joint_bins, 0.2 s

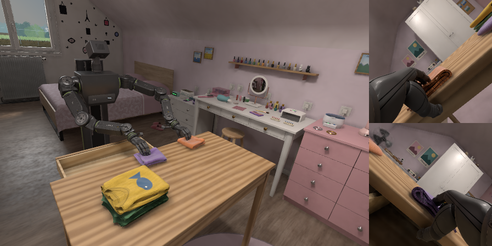R joints 52 -1 -50 52 -27 -41 69, 751 -6 795, 61 0 -79, 79 1 61, 63, tips 13 7 105, 17 85 105, 3 80 105, -11 77 102, -23 75 91. L joints 75 43 -100 68 -15 -27 111, 743 294 800, 61 1 -79, -79 -1 -61, 49, tips 13 -11 104, 18 -73 105, 3 -73 105, -10 -70 102, -23 -70 92. Torso joints 604. Base. Camera 1575 -502 1387, -68 64 -37, 66 75 8

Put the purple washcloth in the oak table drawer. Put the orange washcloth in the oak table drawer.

126 130 128 134 129 125 126 158 128 136 128 128 120 129 128 127 128 128 128 128 128 129 128 127 130 130 132 124 125 129 129 128 125 128 128 130 128 128 126 128 128 128 128 128 129 128 128 128 128 128
